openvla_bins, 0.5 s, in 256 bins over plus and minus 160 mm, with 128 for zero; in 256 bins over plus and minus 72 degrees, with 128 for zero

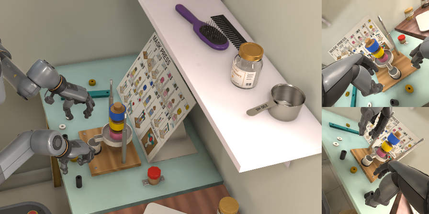R -280 187 1629, -8 72 69, 72 -44 54, 69, tips 16 4 124, 27 89 125, 6 89 125, -13 40 67. L -283 26 1698, -8 73 68, -94 17 -29, 36, tips 17 -21 123, 26 -73 124, 6 -73 124, -13 -40 66. Base. Camera 1350, 8 -73 -68

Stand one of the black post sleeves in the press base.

128 128 128 128 128 128 183 128 128 128 128 128 128 128 128 128 128 128 128 85 168 170 128 128 128 95 128 128 128 128 128 128 128 128 128 128 128 128 128 128 128
